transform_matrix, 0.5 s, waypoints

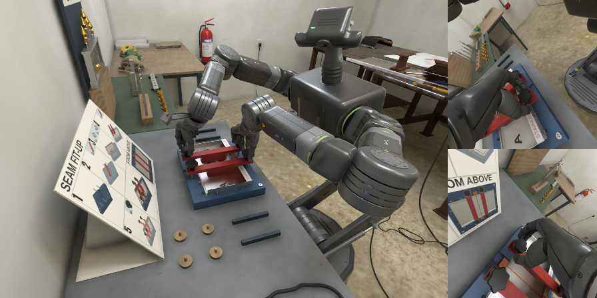R 567 -41 898, 0 0 -100, 23 -97 0, 39, tips 15 19 124, 25 73 126, 6 73 126, -10 43 57, -22 41 51. L 379 40 897, 1 0 -100, 11 99 0, 39, tips 16 -20 125, 24 -73 126, 6 -73 126, -10 -42 57, -22 -41 51. Base. Camera 677 658 1353, -28 -79 -55, -95 32 2
right matrix: 0.973 0.230 0.001 0.567 0.230 -0.973 0.000 -0.041 0.001 0.000 -1.000 0.898; gripper: 0.039; thumb: 0.015 0.019 0.124; index: 0.025 0.073 0.126; middle: 0.006 0.073 0.126; ring: -0.010 0.043 0.057; little: -0.022 0.041 0.051
left matrix: -0.994 0.113 0.006 0.379 0.113 0.994 0.004 0.040 -0.006 0.005 -1.000 0.897; gripper: 0.039; thumb: 0.016 -0.020 0.125; index: 0.024 -0.073 0.126; middle: 0.006 -0.073 0.126; ring: -0.010 -0.042 0.057; little: -0.022 -0.041 0.051
base: 0.000 0.000 0.000

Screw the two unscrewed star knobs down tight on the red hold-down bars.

right matrix: 0.509 0.861 0.002 0.566 0.861 -0.509 -0.001 -0.042 0.001 0.002 -1.000 0.897; gripper: 0.047; thumb: 0.014 0.016 0.124; index: 0.023 0.077 0.126; middle: 0.006 0.078 0.126; ring: -0.010 0.039 0.064; little: -0.021 0.039 0.057
left matrix: -0.772 -0.636 0.000 0.377 -0.636 0.772 0.001 0.039 -0.001 0.001 -1.000 0.897; gripper: 0.046; thumb: 0.015 -0.017 0.125; index: 0.024 -0.078 0.126; middle: 0.006 -0.077 0.126; ring: -0.010 -0.041 0.063; little: -0.021 -0.039 0.058
